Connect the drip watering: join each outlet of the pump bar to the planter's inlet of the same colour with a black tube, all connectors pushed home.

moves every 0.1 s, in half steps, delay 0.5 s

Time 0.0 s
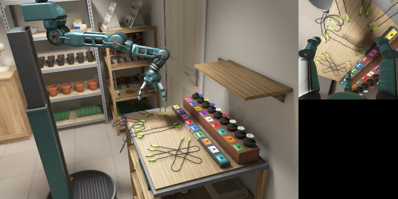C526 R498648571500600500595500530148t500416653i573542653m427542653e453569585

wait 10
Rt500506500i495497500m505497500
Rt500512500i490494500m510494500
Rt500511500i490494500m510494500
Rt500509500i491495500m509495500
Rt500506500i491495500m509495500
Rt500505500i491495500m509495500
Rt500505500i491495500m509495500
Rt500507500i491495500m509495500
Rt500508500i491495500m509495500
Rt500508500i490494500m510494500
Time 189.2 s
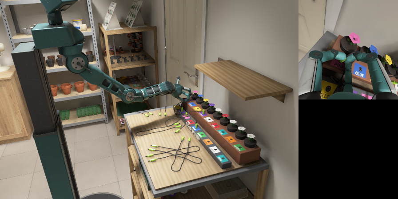C526 R559677624581553524530496405002t500484636i503502638m493504638e461640562

R504484501
Rt500519485i475486471
Rm528484471
hold
Rt500516486
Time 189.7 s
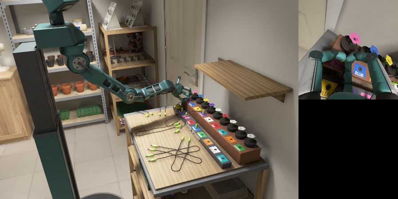C526 R559677624579557523531496405002t500485636i503502638m493504638e461640561

Rt500515488i477487474m527485474
Rt500509492i485492482m519489482
Rt500498498i502501493m503498493
Rt500490502i515509498m490505498
Rt500489502i517510499m489506499
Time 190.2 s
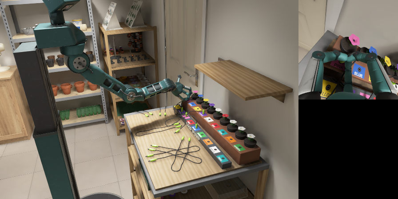C526 R559676624579557523531495405000t500489636i502501638m493504638e461639562

Rt500491501i517510501
Rt500496499i513507501
Rt500500499i509505501
Ri507504502m498501500
Ri506503503
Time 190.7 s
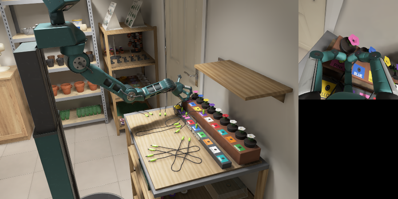C526 R560675624579556523530496405009t500483636i508505634m489506635e461639562

R498498498t500501500
R491498496i504502504m499501501
R481502494i501500503
R469498494i499499502
R459490490i495497499
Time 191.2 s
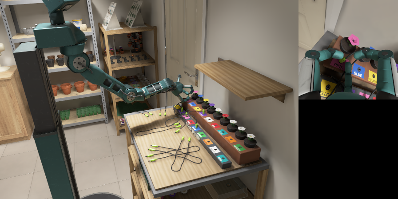C526 R559675624579557523530495405028t500478636i521512634m482510636e461639562

R454484487i494497498
R454480487
R463482490
R475488493m501500500
R489494496
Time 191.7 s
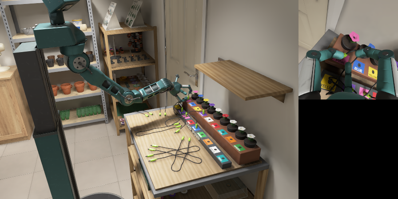C526 R554674623579557523530496405031t500479636i524514638m481511637e458643560

hold
hold
hold
R497494485498500508500
R491486464499498516500
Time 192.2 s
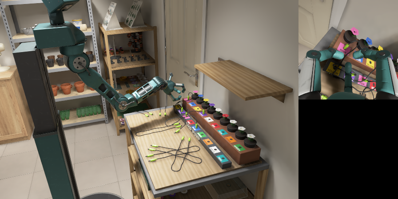C526 R544670620579557523530496405027t500479636i519511637m481511637e449650557

R483482431495498525500
R472484405491498535500
R467492389486498540500
R464504385481498541500
R467518383480500541500
R473530382480500541500
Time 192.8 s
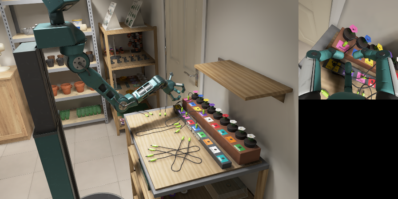C526 R543668616576561523531497405026t500479636i519511637m481511637e450650555

R481540384479502543500
R490550388481504541500
R497558395486504538500
R501560406489504533500
R502546431493504523500
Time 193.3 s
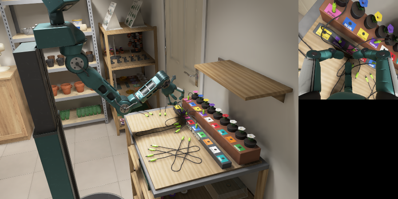C526 R534669587550586514534495406026t500479636i519511637m481511637e455649546

R501530455495504513500
R500514480497502505500
R499504494
hold
hold
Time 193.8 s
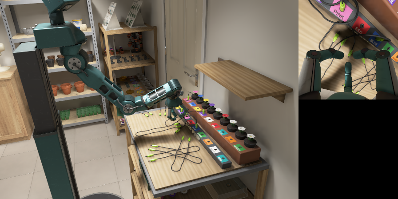C526 R531683557517599500534494406026t500479636i519511637m481511637e464644536

R505512503505494495500
R511526506512486490500
R515538507517480485500
R515544507518480483500
R511538506513486488500
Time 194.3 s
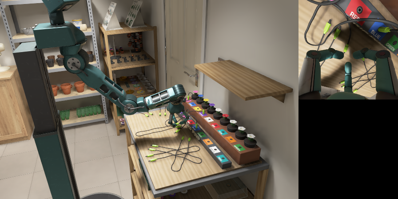C526 R530687551510599498533494406026t500479636i519511637m481511637e466643534

R507528506506494493500
R505518503
R502512502500500500500
R502504502
hold
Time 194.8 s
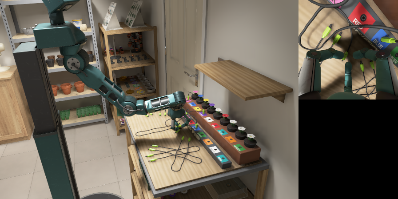C526 R534695553519598510544501410026t500479636i519511637m481511637e464644531

hold
R500500500t500502500i497499500m503498500
Rt500504500i496497500m505497500
Rt500504500
Rt500504500i495497500m505497500
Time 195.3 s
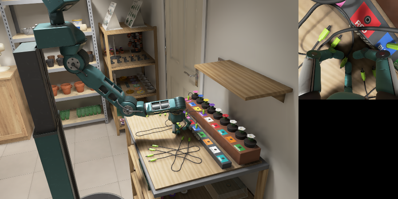C526 R535700554522597513547502412026t500479636i519511637m481511637e465644531

Rt500504500i495497500m505497500
Rt500504500m505497499
Rt500499500i495497500m505497499
Ri495497500m501499499
hold
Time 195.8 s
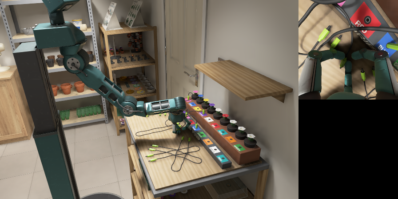C526 R535700554522597513547502412019t500482636i515509637m485509637e465644531

Ri495497499
Rt500503499i498499498m503498498
Rt500505497i496498496m507496496
Rt500508496i494496494m510494494
Rm509495494
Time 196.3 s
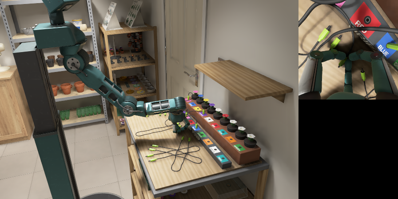C526 R535700554522597513547502412009t500483637i509505637m490506637e465644531

hold
Rt500507496i493496495m509495494
Rt500506497i494497496m507496496
Rt500505497i496497497m506496496
hold
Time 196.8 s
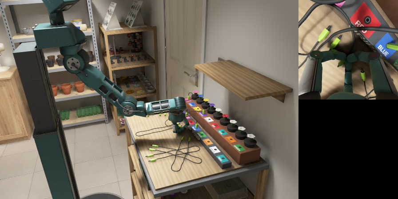C526 R535700554522597513547502412003t500485636i505503635m492505636e465644531

hold
R500498500
R500494500
R500484500
R500476500
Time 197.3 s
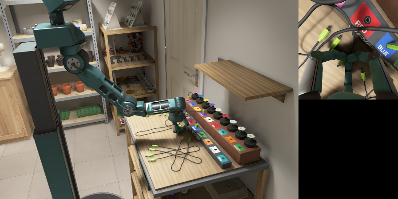C526 R535700554522597513547502412003t500486636i505503635m492505636e465644531

R500468500
R500464500
R500470500
R500478500
R500488500
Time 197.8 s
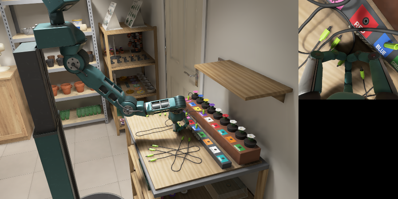C526 R535697554522597513547502412003t500486636i505503635m492505636e465644531

hold
hold
hold
hold
R498490502501502496500
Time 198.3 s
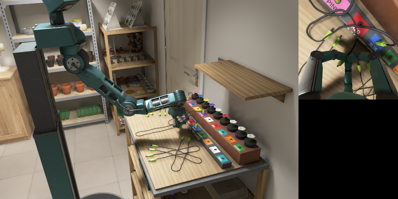C526 R535690554522597513547502412003t500486636i505503635m492505636e465643531

R493478503500506492500
R483460503499512485500
R471442504500516482500
R456432505500518478500
R451430509502518478500t500506496i494496495m508495495
R454434515504514478500t500507496i493496495m509495494
R464438525506510479500
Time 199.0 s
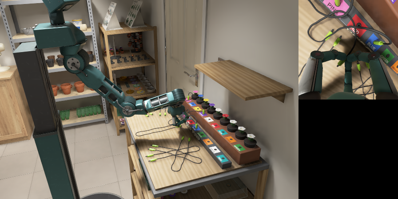C526 R534687554525596513545500411003t500486636i505503635m492505636e463645531

R481444541509506477500i493496494
R497446556511502476500i492496494
R503446564513500476500i494496495m508495495
R505448566513498476500t500505497i495497496m507496496
R517458567513498476500
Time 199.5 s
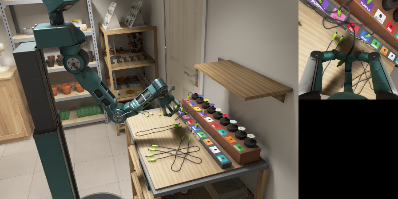C526 R524670556545589509530494405003t500486636i505503635m492504636e449654533

R537472567516500473500
R562492568515502468500t500506496
R580508569511504466500t500507496i493496495m508495494
R592518568508506461500t500507495i493496494m509495493
R595524566502508458500t500508495i492495494m510494493
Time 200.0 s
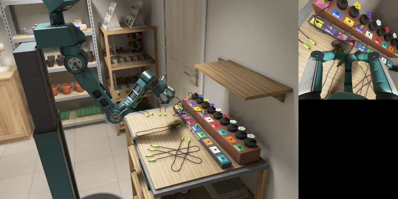C526 R523656569562577515527497404002t500486637i505503636m492504636e445657537

R593530566495510456500
R587534563490510457500
R573542554483510462500
R554546544482510468500
R531546527486506479500
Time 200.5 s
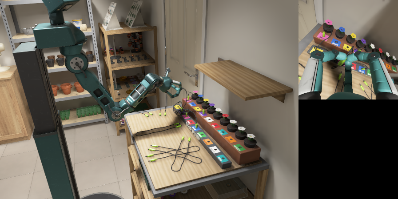C526 R541652590583552521524501403002t500486637i505503636m492504636e444656543

R516542511490502490500
R506532501495502497500t500507495i493496494m509495494
R500520498t500506496i494497495m507496495
R500510498500500500500
hold
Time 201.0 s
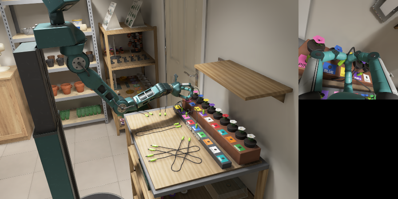C526 R561659604597523510514486402002t500486637i505503636m492504636e450651553

hold
hold
R498508502
R497516504
R499522504502500500500
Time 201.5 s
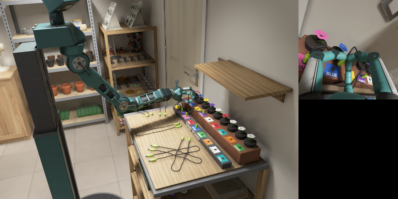C526 R564667607599516506510479403002t500486637i505503636m492504637e451650555

R502524502
R504520499
R505516495
R503512495
R500510498
hold
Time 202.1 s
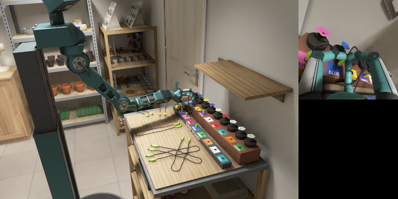C526 R564671607598516507510479403002t500486637i505503636m492504637e451649555

Rt500507495i493496494m509495494
Rt500508495i492496494m510494493
Ri492495493
hold
R498506502501498504500
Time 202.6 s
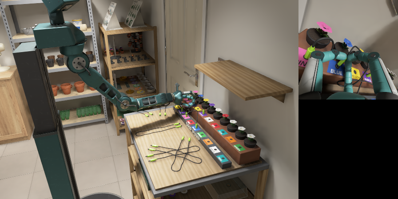C526 R565674607599516507510480403002t500486637i505503636m492504637e453648555

R496504501500498510500
R494504501500500518500
R492504498501500527500
R492506498501502535500
R493506496500502541500
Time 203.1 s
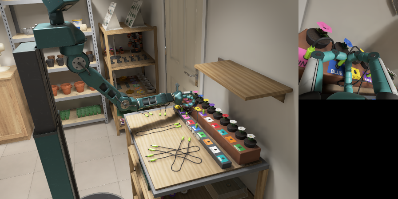C526 R565674607599516507510480403002t500486637i505503636m492504637e453648556

R495508497500502541500t500509494
R496510497499502536500
R496514497499502526500
R495516497499500514500
hold
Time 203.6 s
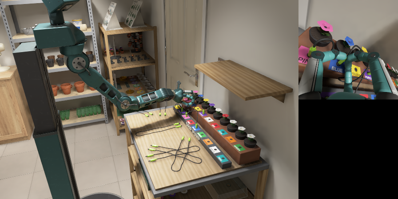C526 R564674607594534507513483402002t500486638i505503636m493504637e454648555

hold
hold
hold
hold
hold
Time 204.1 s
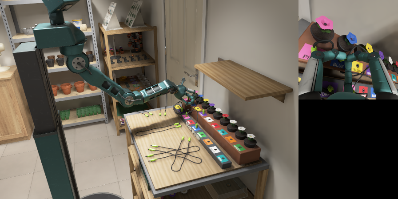C526 R564675606583556506516487402003t500485639i505503636m492504637e459643557

hold
R496512499
hold
hold
R496518497
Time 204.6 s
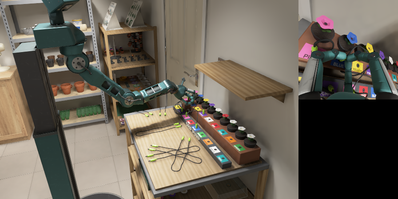C526 R563675606583556507516487402003t500485639i505503636m492504637e459643557

R495526497t500514489i486492487m516491487
R493536494t500520483i479488478m522487478
R491546494497500505500t500521482i478487476m524486476
R491552494
R493550494m524486476
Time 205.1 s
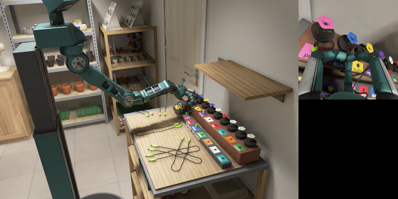C526 R563675606583556507516487402003t500485639i505503636m492504637e459643557

hold
hold
hold
R495542497
R496532497
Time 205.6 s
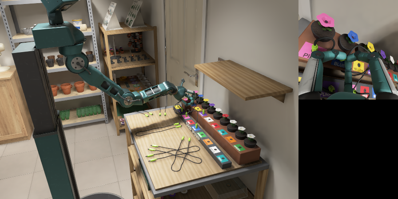C526 R563677606584554507516488402002t500485639i504503636m493504636e459643556

R500516500
R502502500
R504492501
R504484501
R504484501t500520483i479488478m523487478
Rt500521482i479488477m524486477
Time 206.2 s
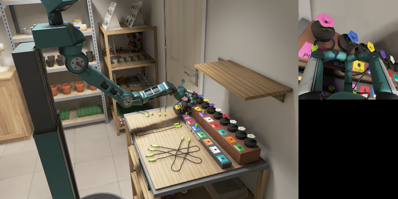C526 R563677606583555507516488402002t500485639i504503636m493504636e459644556

Rt500521481i478487475m525486475
hold
Ri478487475m525486475
Rt500520483i480488478m523486478
Rt500514488i487492485m516491485
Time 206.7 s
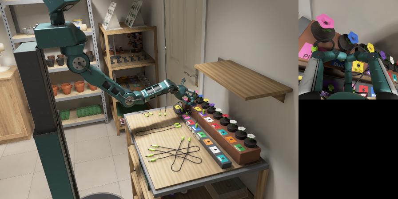C526 R563676606581558506517487402001t500487639i503502636m492504636e460643557

Rt500501495i502501495m502499495
Rt500492499i514508500m490506500
Rt500491499i516509501m489506501
Rt500491500i516509503
Rt500497499i507504501m495503501
Ri502501500
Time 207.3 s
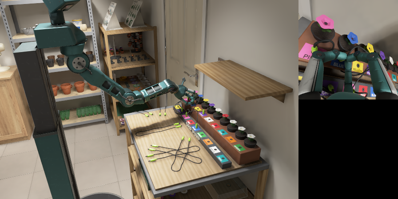C526 R563676606582558506517486402000t500487639i503502636m493504637e460643557

Rt500501500
R498502500i499499500
R494500499
R488500500
R482500498
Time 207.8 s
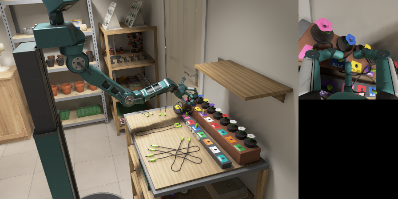C526 R564674606582557506516487402026t500478637i519511636m483510637e460642557

R470496498
R460490498
R451484498
R452478496
R462480496
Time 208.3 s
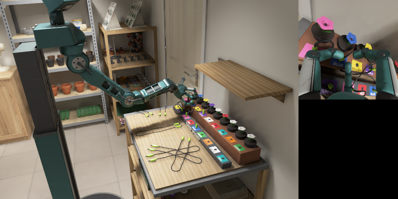C526 R562674606582557506516487402026t500478637i519511636m482511637e459643557

R476488497
R490494498
hold
R500500500
hold
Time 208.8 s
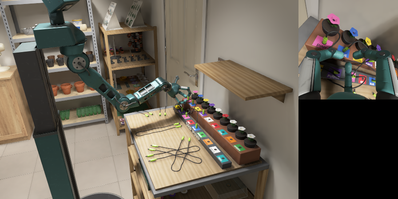C526 R553671606582557506517487402026t500478637i519511636m482511637e451650554

R500500502
R499502506501500494500
R498506510503498484500
R494510511504498472500
R487510512505498464500
R481508504504500460500
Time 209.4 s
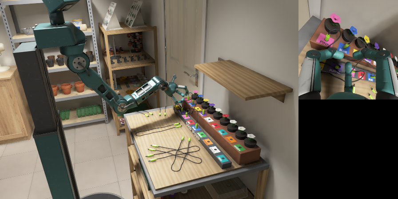C526 R548669605582557506516487402026t500478637i519511636m482511637e448652554

R476506497502502460500
R479504494500502467500
R485502495500502480500
R495500495500502490500
R498500498
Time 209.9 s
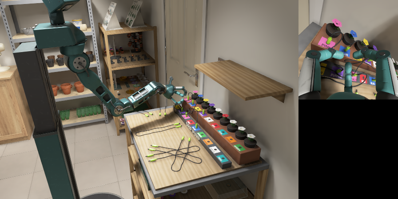C526 R547670607591541508515487402026t500478637i519511636m482511637e442655552

hold
hold
R500498500
Re502508500
R502498500e502516500
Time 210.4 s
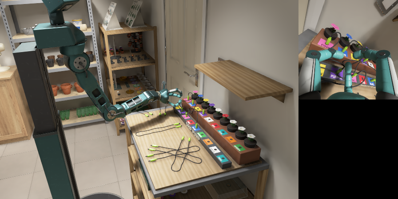C526 R543670606598518507510484402026t500478637i519511636m482511637e433660548

Re502524500
R500498500e502528500
Re502532502
Re504530503
R500500500e504524503
Re502514500
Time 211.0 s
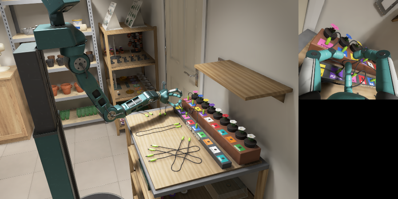C526 R543670606598517507510484402026t500478637i519511636m482511637e433661549

hold
hold
R500502502
R497500516503496505500
R491494535508492512500
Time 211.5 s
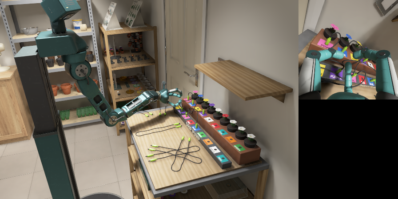C526 R543670606598518507510484402026t500478637i519511636m482511637e434669549

R481488563514486523500
R470488586518478534500
R461492594516474542500
R455502593513472547500
R452516578504472550500
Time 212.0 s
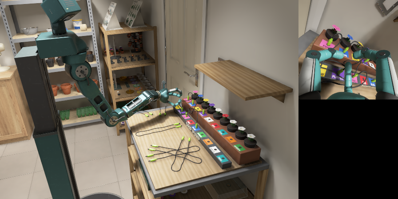C526 R542670609598520509512486402026t500478637i519511636m482511637e434669549

R447528561496472552500
R444538534485474552500
R447542510476472548500
R455540481467470542500
R464534454462472537500
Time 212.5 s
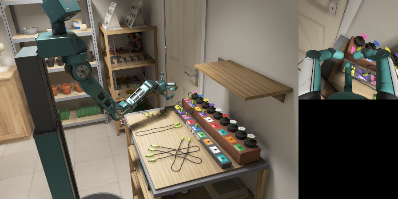C526 R532670632580550533534507406026t500478637i519511636m481511637e441664558

R482528427459474532500
R498522410458474528500
R510518400461476523500
R514516401466480518500
R512512423477488514500
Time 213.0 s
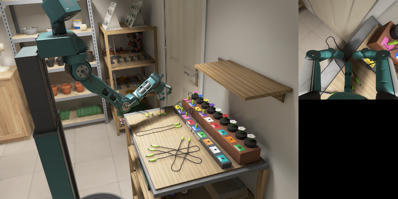C526 R518680637545582535551509414026t500478637i519511636m481511637e451656564

R506508450486492509500
R503504476493496505500
hold
hold
hold
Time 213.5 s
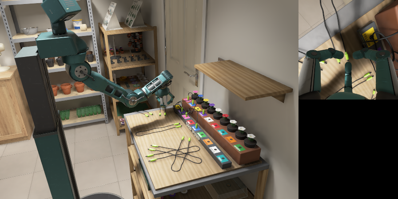C526 R517687611517598508570494428026t500478637i519511636m481511637e463647563

R505508505498492500500
R508520510496480501500
R511534517496466501500
R508544520498454502500
R499542516497454504500
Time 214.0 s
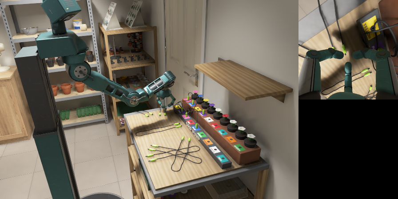C526 R517688606514599504571493430026t500478637i519511636m481511637e465645562

R490536510499462504500
R491528504499478504500
R496522501500492502500
R500514500
R500510500
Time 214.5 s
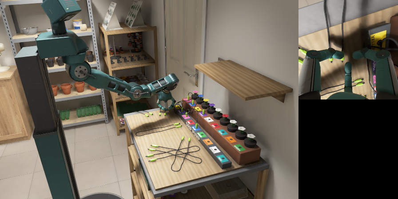C526 R519696610511599504588492454026t500478637i519511636m481511637e470638566

R500506500
hold
hold
hold
hold
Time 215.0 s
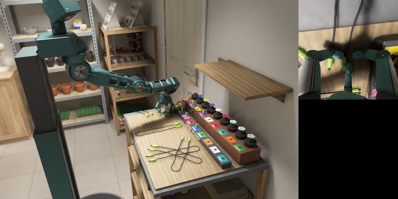C526 R518702611508600505594494467026t500479636i519511636m482511637e473629570

Rt500501501i499499500m501499500
Rt500504500i496498500m504498500
hold
Rt500504500i496498500m504498500
Rt500504500i496498500m504498500
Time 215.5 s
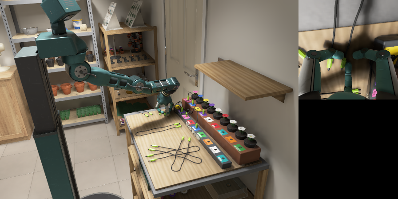C526 R517702611508600505594494467026t500479636i519511636m482511636e474629570

Ri496498500m504498500
Rt500504500i496498500m504497500
Rt500499500i496498500m504497500
Rt500498500i496498500m505497500
Ri496498500
